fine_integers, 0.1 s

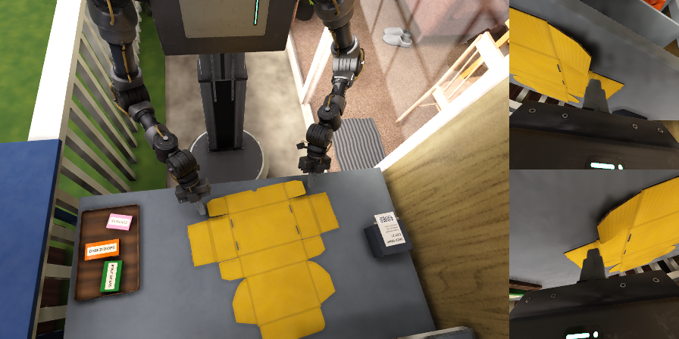R 489 -128 50, 55 20 -81, -13 98 15, 0. L 435 293 49, 59 -6 -81, -13 98 -16, 0. Base. Camera 758 -51 1023, -38 13 -91, 14 99 8
48912,-12827,4974,-1011,25310,2429,0,43471,29329,4898,-2239,25064,-1496,0,0,0,0

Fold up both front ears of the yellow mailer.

48784,-12666,1748,-632,25282,3618,0,43423,29231,1771,-2604,24977,-2644,0,-7,0,1
